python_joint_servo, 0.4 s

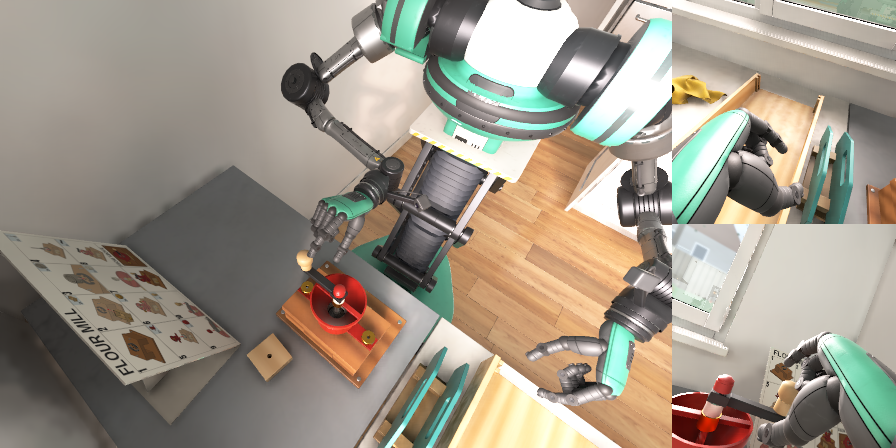R joints 38 43 -76 123 -45 -82 103, 483 -87 236, 81 5 -58, 58 -25 78, 50, tips 15 2 125, 15 91 126, 7 43 74, -10 40 66, -21 39 60. L joints -19 34 22 129 44 -57 57, 441 314 221, 40 -58 -70, -82 -57 0, 24, tips 15 -20 124, 15 -74 125, 6 -43 74, -10 -40 66, -22 -39 60. Torso joints 368. Base. Camera 733 87 775, -48 -30 -82, -59 81 5
right.servo_j([0.658, 0.743, -1.331, 2.148, -0.792, -1.428, 1.804])
right.gripper.move(0.050)
right.move_thumb(0.015, 0.002, 0.125)
right.move_index(0.015, 0.091, 0.126)
right.move_middle(0.007, 0.043, 0.074)
right.move_ring(-0.010, 0.040, 0.066)
right.move_little(-0.021, 0.039, 0.060)
left.servo_j([-0.334, 0.589, 0.388, 2.251, 0.765, -1.001, 0.998])
left.gripper.move(0.024)
left.move_thumb(0.015, -0.020, 0.124)
left.move_index(0.015, -0.074, 0.125)
left.move_middle(0.006, -0.043, 0.074)
left.move_ring(-0.010, -0.040, 0.066)
left.move_little(-0.022, -0.039, 0.060)
torso.move(0.368)
base.move(0.000, 0.000, 0.000)

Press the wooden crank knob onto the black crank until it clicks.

right.servo_j([0.595, 0.794, -1.445, 2.037, -1.229, -1.427, 2.007])
right.gripper.move(0.051)
right.move_thumb(0.015, 0.001, 0.125)
right.move_middle(0.007, 0.044, 0.073)
right.move_little(-0.021, 0.039, 0.059)
left.servo_j([-0.333, 0.590, 0.388, 2.251, 0.764, -1.001, 0.998])
left.move_index(0.015, -0.073, 0.125)
left.move_middle(0.006, -0.044, 0.073)
left.move_little(-0.021, -0.039, 0.060)
